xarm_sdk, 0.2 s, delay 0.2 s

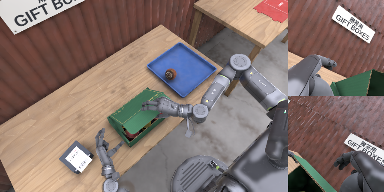R 476 160 1043, 59 43 -68, 55 40 73, 75, tips 15 1 124, 24 91 126, 6 91 125, -10 40 66, -21 39 60. L 531 359 937, 46 -87 -17, -84 -36 -40, 96, tips 15 10 124, 24 -104 125, 6 -105 126, -10 -40 66, -21 -39 60. Camera 177 418 1855, 41 -31 -86, -64 -77 -2
right.set_servo_cartesian([475.7, 159.6, 1042.5, 132.9, 0.1, 126.4])
right.set_gripper_position(666)
right.move_thumb(15.0, 1.2, 124.5)
right.move_index(23.6, 91.3, 125.7)
right.move_middle(5.9, 91.5, 125.3)
right.move_ring(-9.9, 40.2, 66.2)
right.move_little(-21.3, 39.3, 59.5)
left.set_servo_cartesian([530.9, 358.6, 937.5, -113.5, -64.0, -131.0])
left.set_gripper_position(850)
left.move_thumb(15.2, 10.3, 123.6)
left.move_index(23.9, -104.4, 124.7)
left.move_middle(5.9, -104.7, 125.5)
left.move_ring(-9.9, -40.0, 66.0)
left.move_little(-21.2, -38.9, 59.9)

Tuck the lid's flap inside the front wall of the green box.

right.set_servo_cartesian([476.4, 159.4, 1043.6, 132.7, 0.0, 126.4])
right.set_gripper_position(658)
right.move_thumb(14.6, 1.8, 124.6)
right.move_index(23.5, 91.5, 125.7)
right.move_middle(5.9, 91.6, 125.3)
right.move_ring(-9.5, 40.2, 66.2)
right.move_little(-20.8, 39.3, 59.6)
left.set_servo_cartesian([537.8, 346.4, 935.0, -113.5, -64.0, -131.0])
left.set_gripper_position(845)
left.move_thumb(15.2, 10.4, 124.1)
left.move_index(24.6, -104.6, 125.0)
left.move_middle(5.9, -104.9, 125.5)
left.move_ring(-10.0, -40.0, 66.3)
left.move_little(-21.5, -39.4, 60.0)
